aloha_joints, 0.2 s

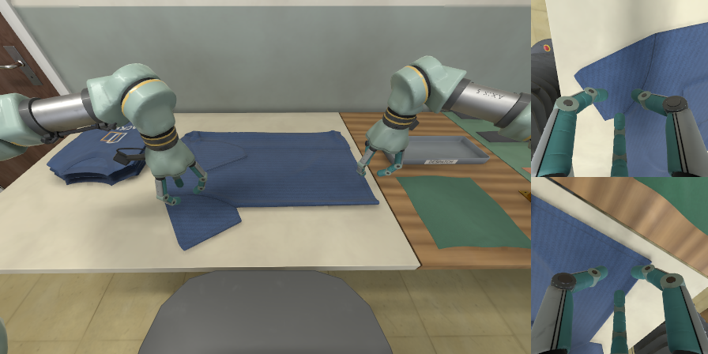R joints 101 49 -96 95 -120 109 11, 531 -297 894, 5 0 -100, -100 0 -5, 39, tips 0 -28 147, 24 14 147, -24 14 146. L joints 99 45 -87 119 -123 118 73, 436 199 909, 5 3 -100, 79 61 6, 40, tips 0 28 147, 24 -14 147, -24 -14 147. Torso joints 247. Base. Head 0 45. Camera 107 0 1285, 71 0 -71, 0 -100 0
[1.722, 0.778, -1.514, 2.070, -2.151, 2.060, 1.266, 0.28, 0.000, 0.028, 0.147, 0.024, -0.014, 0.147, -0.024, -0.014, 0.147, 1.769, 0.856, -1.681, 1.653, -2.090, 1.897, 0.186, 0.28, 0.000, -0.028, 0.147, 0.024, 0.014, 0.147, -0.024, 0.014, 0.146, 0.247, 0.000, 0.000, 0.000, 0.000, 0.784]

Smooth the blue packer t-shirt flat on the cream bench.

[1.657, 0.798, -1.473, 2.179, -2.153, 2.063, 1.450, 0.28, 0.000, 0.028, 0.147, 0.024, -0.014, 0.147, -0.024, -0.014, 0.147, 1.745, 0.886, -1.684, 1.703, -2.075, 1.902, 0.203, 0.28, 0.000, -0.028, 0.147, 0.024, 0.014, 0.147, -0.025, 0.014, 0.147, 0.247, 0.000, 0.000, 0.000, -0.003, 0.784]
